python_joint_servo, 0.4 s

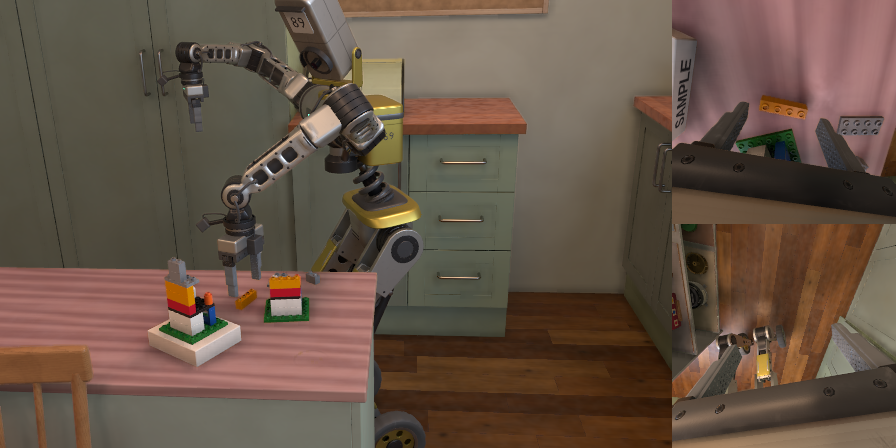R joints 137 63 -118 107 -67 98 -140, 389 -309 254, 0 0 -100, 0 -100 0, 110. L joints -39 123 9 101 114 -54 -27, 400 415 52, -1 0 -100, -70 -72 1, 82. Torso joints 335. Base. Camera 635 1824 725, -28 -89 -36, -95 31 -3
right.servo_j([2.392, 1.097, -2.066, 1.863, -1.164, 1.713, -2.437])
right.gripper.move(0.110)
left.servo_j([-0.687, 2.154, 0.158, 1.760, 1.984, -0.939, -0.466])
left.gripper.move(0.082)
torso.move(0.335)
base.move(0.000, 0.000, 0.000)

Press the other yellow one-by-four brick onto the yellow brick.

right.servo_j([2.392, 1.096, -2.066, 1.863, -1.164, 1.713, -2.437])
left.servo_j([-0.749, 2.170, 0.159, 1.744, 1.987, -0.883, -0.468])
